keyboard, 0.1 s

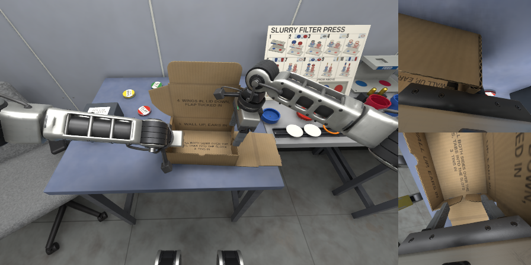R 117 433 341, -14 99 -1, -1 1 100, 75. L -99 494 347, 4 87 50, -100 2 5, 22. Base. Head 0 52. Camera 518, 0 79 62, 100 0 0

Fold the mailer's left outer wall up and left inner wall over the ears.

R> d2 r10 x1
